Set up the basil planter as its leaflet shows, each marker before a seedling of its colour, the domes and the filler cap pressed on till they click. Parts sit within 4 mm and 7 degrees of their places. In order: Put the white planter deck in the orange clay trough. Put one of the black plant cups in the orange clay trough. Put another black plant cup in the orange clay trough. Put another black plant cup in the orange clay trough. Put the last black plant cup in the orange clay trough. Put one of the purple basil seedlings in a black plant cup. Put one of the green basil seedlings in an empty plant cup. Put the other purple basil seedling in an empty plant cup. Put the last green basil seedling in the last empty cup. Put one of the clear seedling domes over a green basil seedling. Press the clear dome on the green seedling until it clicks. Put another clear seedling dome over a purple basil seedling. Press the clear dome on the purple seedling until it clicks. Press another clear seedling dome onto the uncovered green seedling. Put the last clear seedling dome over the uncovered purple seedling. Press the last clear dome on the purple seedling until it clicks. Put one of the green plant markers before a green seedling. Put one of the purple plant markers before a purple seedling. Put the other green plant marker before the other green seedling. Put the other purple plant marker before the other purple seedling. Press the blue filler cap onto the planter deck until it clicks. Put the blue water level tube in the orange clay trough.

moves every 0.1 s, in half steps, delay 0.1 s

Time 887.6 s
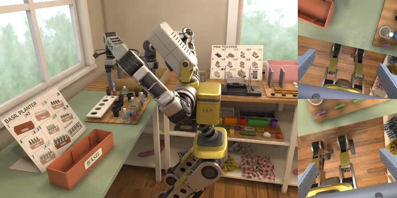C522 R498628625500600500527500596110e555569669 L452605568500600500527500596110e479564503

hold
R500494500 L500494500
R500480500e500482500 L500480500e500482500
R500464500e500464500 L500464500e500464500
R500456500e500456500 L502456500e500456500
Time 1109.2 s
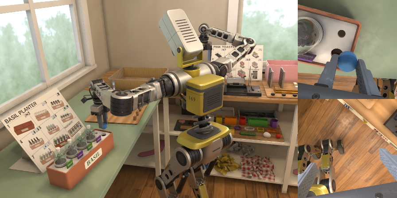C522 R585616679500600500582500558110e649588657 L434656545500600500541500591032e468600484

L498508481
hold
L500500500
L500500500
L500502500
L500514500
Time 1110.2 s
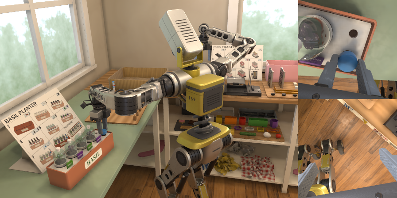C522 R585616679500600500582500558110e649588657 L434662541500600499542500591032e473598482

L500516500
L500516500
L500520500
hold
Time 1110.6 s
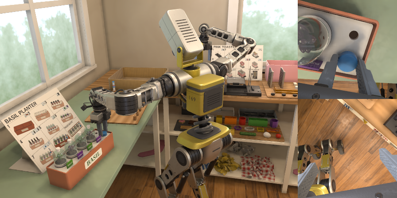C522 R585616679500600500582500558110e649588657 L434664541500600500542500591032e473598482

hold
L500508500
L500500500
L500498500
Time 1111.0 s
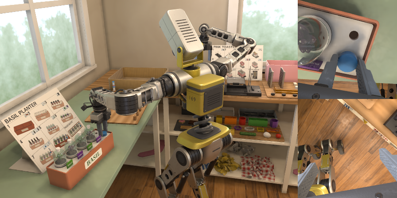C522 R585616679500600500582500558110e649588657 L434664541500600500542500591032e473598482

hold
hold
L500498500500500500511
hold
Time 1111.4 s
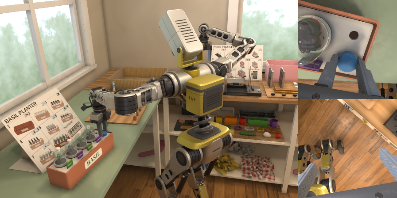C522 R585616679500600500582500558110e649588657 L434664541500600500542500591032e473598482

hold
hold
L500496500
L500482500e502506498
L499466506e498508500
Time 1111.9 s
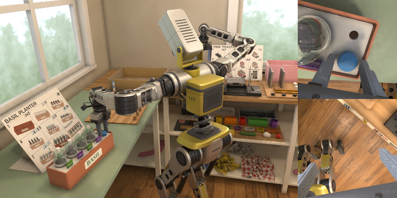C522 R585616679500600500582500558110e649588657 L434664541500600500542500591043e473598482

L493448531500498500500e471508512
L489440561500496502500e438510529
L483454586502492502500e414516549
L480472602502490502500
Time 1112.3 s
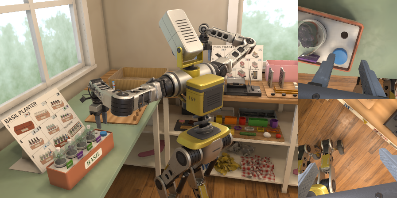C522 R585616679500600500582500558110e649588657 L433655546500600500541500591043e467600484

L480486608502490502500
L480492610501492504497
L478498610501492504500
L478502610503490505500
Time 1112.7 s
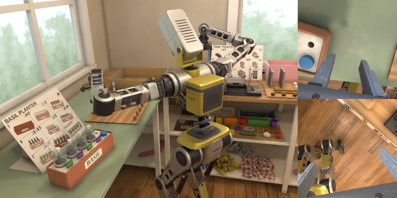C522 R585616679500600500582500558110e649588657 L428649571497600501534500594040e445606501

L478504610503490505500
L480504608501492504500e451532610
L480504608501492504500e463526613
L478502610503492507497e473520611
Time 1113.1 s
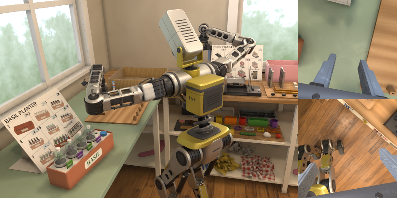C522 R585616679500600500582500558110e649588657 L424650592495600502528500596040e432615525

L478504610503492507500e483512607
L478502608501490504500
L478502608501490504500
L478504608503492505500
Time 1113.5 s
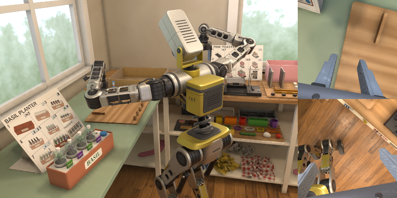C522 R585616679500600500582500558110e649588657 L420650615491600501522500598037e428618549

L478504608503492507500
L476502607503492507500
L476502607501492504500
L478504602501492504500
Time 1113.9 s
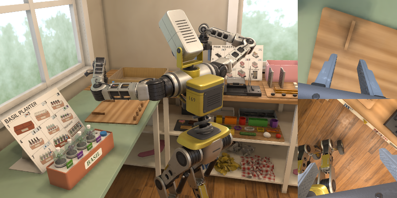C522 R585616679500600500582500558110e649588657 L415651642488599501514500599037e432617573

L483502576503494505500
L487500548503496505500
L491498523
hold
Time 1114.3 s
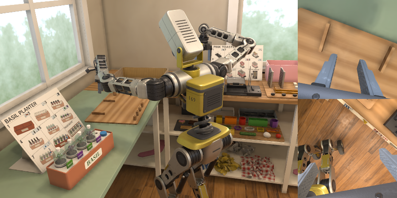C522 R585616679500600500582500558110e649588657 L412652658486599501509500600037e441613591

hold
hold
B501500499
B509500490
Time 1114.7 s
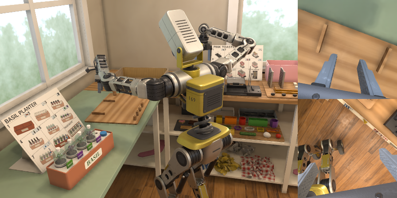C522 R585616679500600500582500558110e649588657 L412651660485599501509500600037e441613592

B524499473
R499502504 L501504506 B539498456
B549498444
R502502502 L501502504 B553498440
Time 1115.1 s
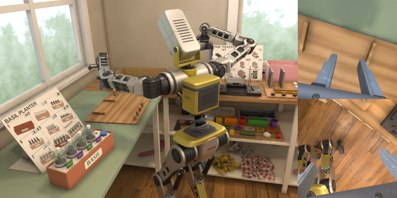C522 R587616682500600500585500553110e650588657 L413651672485599503514499599037e438613608

B551498442
B542498452
B529498467
L499496496 B512499485
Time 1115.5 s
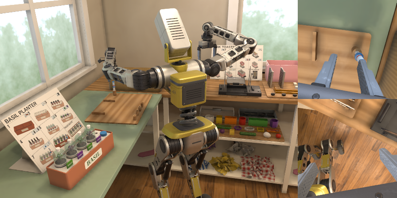C522 R596616696500600500593500536110e652588659 L423652719486599505533500595037e435613646

R499498496 L497496493
hold
hold
hold
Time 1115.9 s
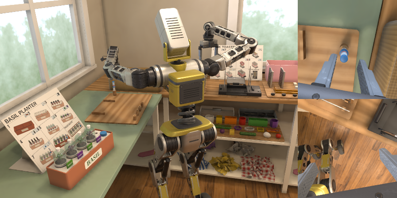C522 R597616696500600500594500534110e652588658 L425651724486599505535500594037e435613651

hold
L500500500
hold
hold
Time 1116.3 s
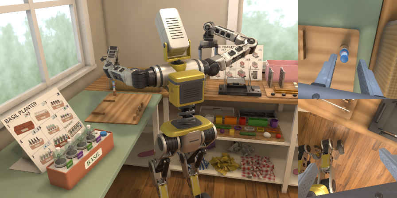C522 R597616697500600500594500534110e652588658 L425651724486599505535500594037e435613651

hold
L499512496
L497528493
L497544493
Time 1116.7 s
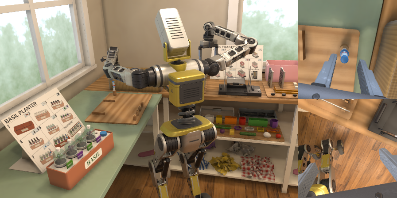C522 R597616697500600500594500534110e652588658 L425653724486599505535500594037e435613651

L499552496500498500500
L500548498
L500536500
L500518500
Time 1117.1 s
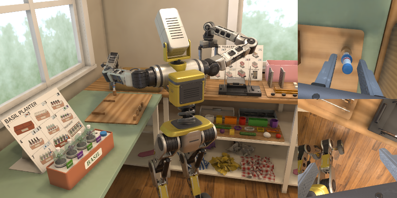C522 R597616697500600500594500534110e652588658 L424663723486599505534500594037e433619649

L500506500
hold
hold
L500498500500500500462
hold
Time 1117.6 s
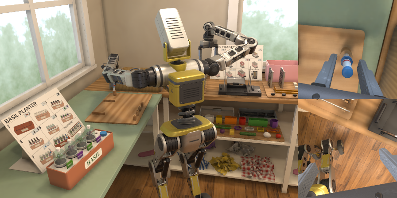C522 R597616697500600500594500534110e652588658 L424665723486599505534500594037e433620649

L500500500
hold
L500498500
L500486500
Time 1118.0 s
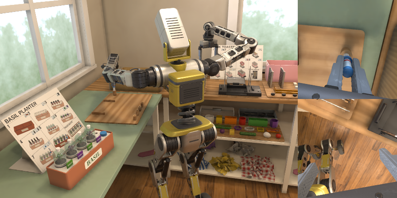C522 R597616697500600500594500534110e652588658 L424665723486599505534500594014e433620649

L500472500
L500462500
L500456500
L499448494
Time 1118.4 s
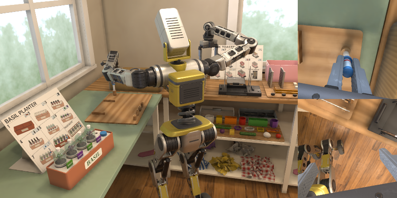C522 R597616697500600500594500534110e652588658 L424658723486599505534500594014e433618649

L498448483498502500500
L492458451498506500500
L488474417500508500500e432508426
L482486398500508500500e425502406
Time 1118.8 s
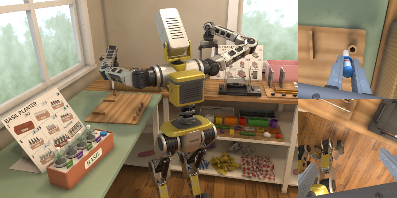C522 R597616697500600500594500534110e652588658 L423648716486599506537500593014e430614646

L483492392498508500500e434492401
L486494395498508500500
L486496395498508498500
L486496395498510498500
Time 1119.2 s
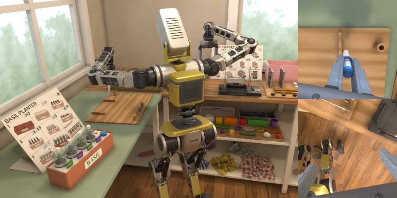C522 R597616697500600500594500534110e652588658 L420646693486599507543500590014e415614625

L486496395498510500500
L488496395498508500500
L488494395498508498500
L486494395498510498500
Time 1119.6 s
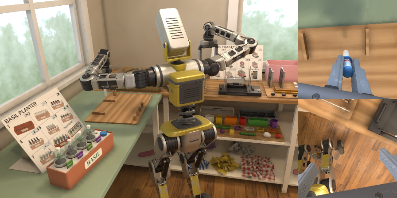C522 R597616697500600500594500534110e652588658 L417645674486599508548500588014e409615603

L486496395498510500500
L488496395498508500500
L490494395498508500500
L490492395500510500500
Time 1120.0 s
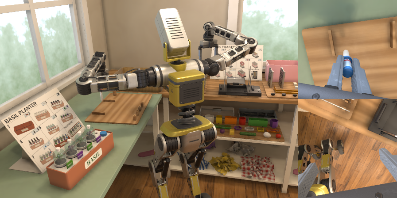C522 R597616697500600500594500534110e652588658 L414644648487599508555500584014e409611579

L488494395500510500500
L488494395498508498500
L490494395498508498500e569488401
L490494397500510500500
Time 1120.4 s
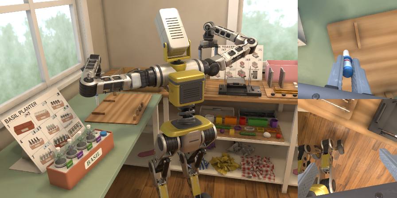C522 R597616697500600500594500534110e652588658 L411643628488599509560500580014e420605553

L490494397500510500500
L492494398498508500500
L492494406498508500500
L493496429e558514460
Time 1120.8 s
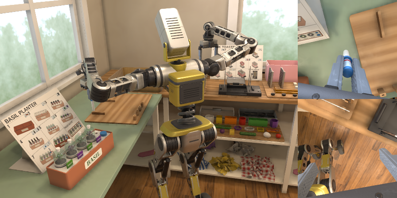C522 R597616697500600500594500534110e652588658 L409641606489599510565500576014e438604534

L496498454500504500500
L498498479
L499498494
hold
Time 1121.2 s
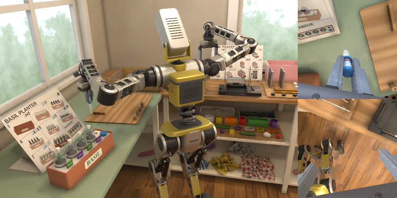C522 R597616697500600500594500534110e652588658 L408641594489599510568500573014e447606528

hold
B495500505
B483500518
L501500496 B468499535
B456498548
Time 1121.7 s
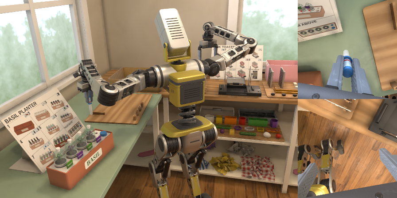C522 R596616696500600500593500536110e652588658 L409641590489599509566500575014e450606523

R500498498 B451498552
B456498547
B469499534
R500502502 B486499516
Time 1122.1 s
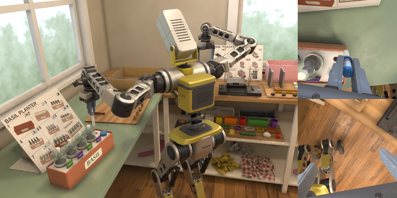C522 R590616684500600500587500549110e650587656 L420641552487599509555500584014e470606493

hold
R499502504 L497500505
L500500502
hold
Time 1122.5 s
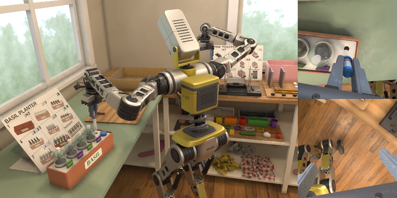C522 R589616683500600500586500552110e650588656 L423641546487599508552500585014e474606488

hold
hold
L498512502
L497524503
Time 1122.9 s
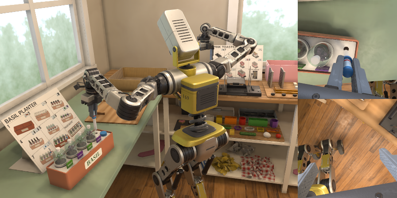C522 R589616683500600500586500552110e650588656 L423641546487599508552500585014e474606488

L499526504
L500522502
L500518500
L500516500
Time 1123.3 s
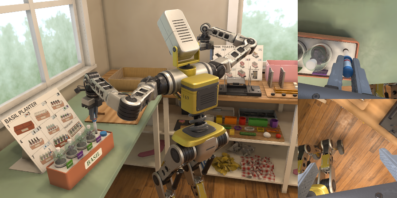C522 R589616683500600500586500552110e650588656 L423646547487599508552500585014e475607488

hold
hold
hold
L500512498
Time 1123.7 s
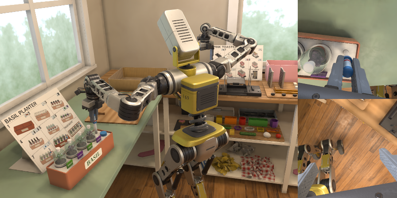C522 R589616683500600500586500552110e650588656 L423648547487599508552500585014e475607488

L500524498
L500538500
L500548500e504508499
L500548500e502508500
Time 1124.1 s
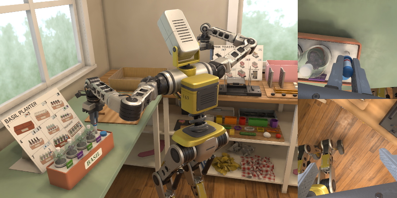C522 R589616683500600500586500552110e650588656 L423651546487599508552500585014e476607488

L500540500e505508497
L500530498e505506497
L500522500
hold
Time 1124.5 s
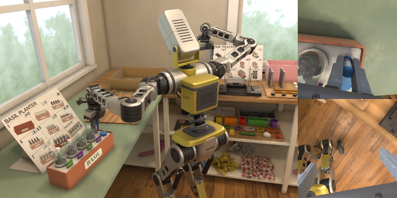C522 R589616683500600500586500552110e650588656 L423661546487599508552500585014e477609488

hold
L500500500
hold
L500500500500500500510
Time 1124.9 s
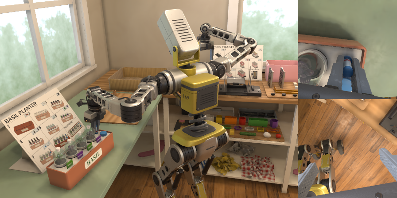C522 R589616683500600500586500552110e650588656 L423663546487599508552500585014e477609488

L500500500500500500509
hold
hold
L500496500
L500482500
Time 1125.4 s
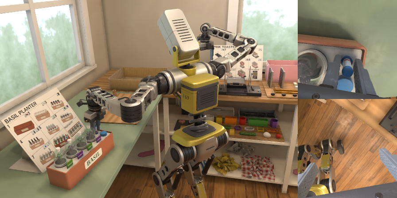C522 R589616683500600500586500552110e650588656 L423663546487599508552500585023e477609488

L500462500500500500513
L502434498
L507410497500500500512e495490503
L515400497e496494501
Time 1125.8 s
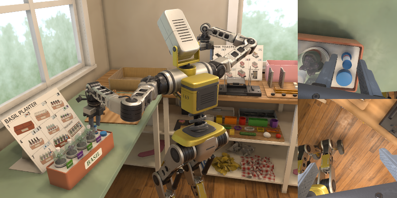C522 R589616683500600500586500552110e650588656 L423655546487599508552500585036e477607488

L522402495500500500504e493490505
L520426494e495488503
L515452497e495490503
L507478497
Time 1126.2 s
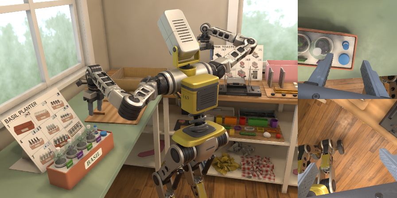C522 R589616683500600500586500552110e650588656 L427635545487599508552500585050e476605488

L502494498
hold
hold
hold
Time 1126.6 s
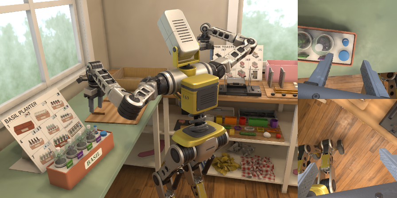C522 R589616683500600500586500552110e650588656 L428632545487599508552500585050e476605488

hold
hold
hold
hold
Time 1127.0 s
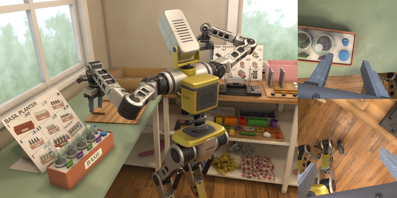C522 R589616683500600500586500552110e650588656 L428632545487599508552500585050e476605488

hold
hold
hold
hold
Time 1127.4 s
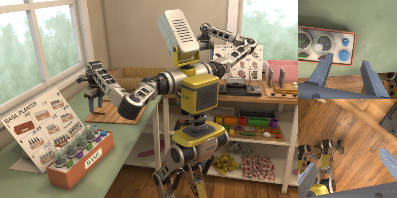C522 R589616683500600500586500552110e650588656 L428632545487599508552500585050e476605488

done
